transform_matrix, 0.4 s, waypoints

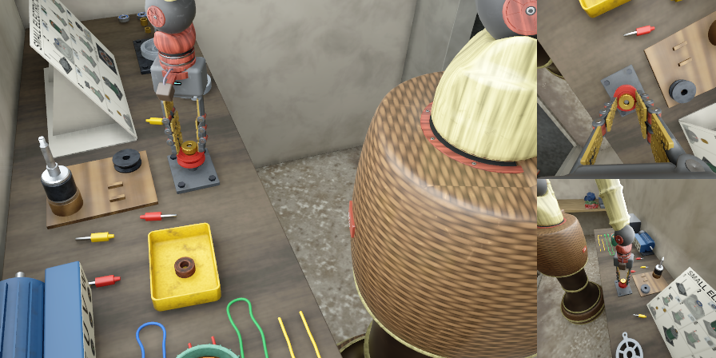R 509 -229 83, 1 0 -100, 100 -7 1, 37. Camera 309 561 699, 4 -74 -67, -100 -4 -1
matrix: 0.068 0.998 0.007 0.509 0.998 -0.068 -0.003 -0.229 -0.002 0.007 -1.000 0.083; gripper: 0.037

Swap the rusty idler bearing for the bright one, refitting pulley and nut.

matrix: -0.711 0.704 0.007 0.509 0.704 0.711 -0.004 -0.230 -0.008 0.002 -1.000 0.082
